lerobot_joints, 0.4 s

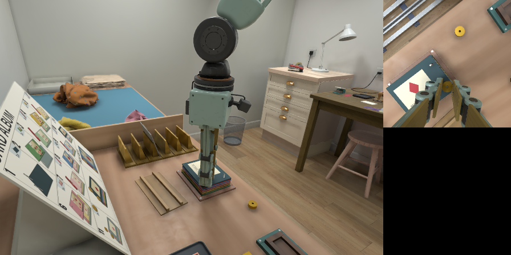R joints 43 51 93 0 36 2, 642 -579 864, 0 0 -100, 71 71 0, 21. Torso joints 158. Base. Camera 927 -168 1218, -45 -80 -40, -88 48 3
{"j1.pos": 43.3, "j2.pos": 51.1, "j3.pos": 93.5, "j4.pos": -0.3, "j5.pos": 35.5, "j6.pos": 2.0, "grip.pos": 12, "t1.pos": 157.8, "forward.pos": 0.0, "left.pos": 0.0, "turn_left.pos": 0.0}

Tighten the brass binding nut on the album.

{"j1.pos": 43.2, "j2.pos": 51.0, "j3.pos": 93.7, "j4.pos": -0.8, "j5.pos": 35.1, "j6.pos": 42.6, "grip.pos": 10, "t1.pos": 157.7, "forward.pos": 0.0, "left.pos": 0.0, "turn_left.pos": 0.0}
